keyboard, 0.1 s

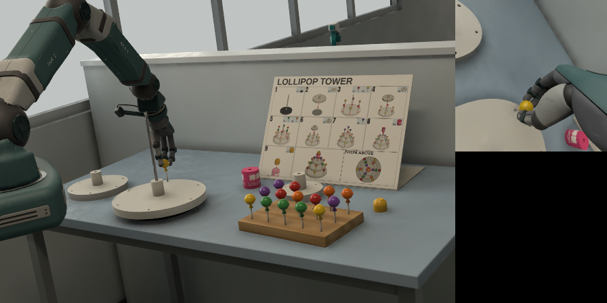R -245 502 1863, -5 97 -22, 31 23 92, 17, tips 16 29 124, 21 61 125, 4 61 125. Base. Camera 598, -3 26 97, 99 13 0

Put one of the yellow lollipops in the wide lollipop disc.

> x1 thumb 0 -3 1 index 0 3 1 middle 0 2 0
